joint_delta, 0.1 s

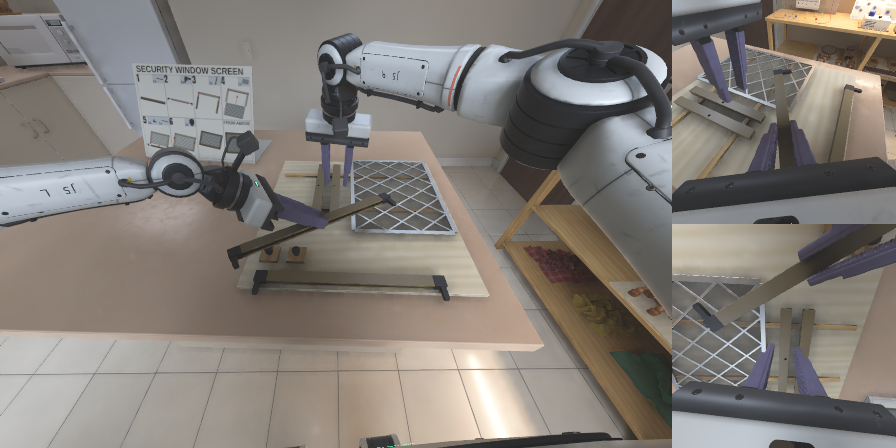R joints 105 3 -107 47 -75 81 -125, 636 -51 992, 18 1 -98, 22 97 5, 36. L joints 97 44 -103 106 -72 31 -11, 505 1 981, 24 -73 -64, -91 -40 12, 23. Torso joints 344. Base. Head -5 45. Camera 151 -7 1316, 70 -6 -71, -9 -100 0

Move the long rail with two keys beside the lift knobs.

R498479493483484501445500 L493497506493510501488477 B500500500 E501500
